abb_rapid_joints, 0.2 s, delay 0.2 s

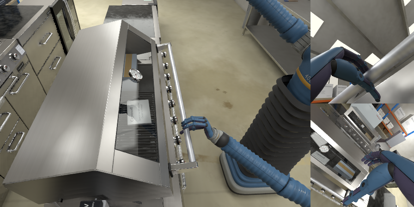R joints 123 29 -74 53 78 -98 22, 835 -311 1643, 0 0 -100, 100 0 0, 116, tips 15 -27 139, 23 111 142, 6 111 142, -11 112 137. L joints 41 44 -53 104 -80 -54 117, 844 248 1116, 100 0 5, 5 0 -100, 52, tips 15 24 137, 22 -42 139, 6 -45 140, -10 -44 138. Torso joints 435. Camera 1026 826 1847, -5 -70 -71, -100 5 2
T_ROB_R: MoveAbsJ [122.9,29.4,-74.0,52.9,78.3,-98.4,22.1], vmax, fine, tool0;
T_ROB_R: g_MoveTo 116.2;
T_ROB_R: Set_thumb [15.0,-27.0,138.7];
T_ROB_R: Set_index [23.0,110.7,142.2];
T_ROB_R: Set_middle [6.1,111.0,142.1];
T_ROB_R: Set_ring [-10.5,111.5,137.5];
T_ROB_L: MoveAbsJ [40.5,44.3,-53.3,103.9,-80.1,-54.4,117.3], vmax, fine, tool0;
T_ROB_L: g_MoveTo 52.5;
T_ROB_L: Set_thumb [14.9,24.0,136.7];
T_ROB_L: Set_index [21.6,-42.0,138.9];
T_ROB_L: Set_middle [5.7,-44.9,140.2];
T_ROB_L: Set_ring [-10.3,-44.4,137.6];
Set_torso [435.0];

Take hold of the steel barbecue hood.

T_ROB_R: MoveAbsJ [122.7,29.4,-74.0,52.9,78.3,-98.2,22.1], vmax, fine, tool0;
T_ROB_L: MoveAbsJ [47.8,43.9,-50.4,105.1,-66.4,-48.5,107.3], vmax, fine, tool0;
T_ROB_L: g_MoveTo 0.0;
T_ROB_L: Set_thumb [15.6,-28.0,147.4];
T_ROB_L: Set_index [19.4,-33.0,133.6];
T_ROB_L: Set_middle [5.7,-40.2,137.0];
T_ROB_L: Set_ring [-10.3,-44.9,137.6];
Set_torso [435.9];
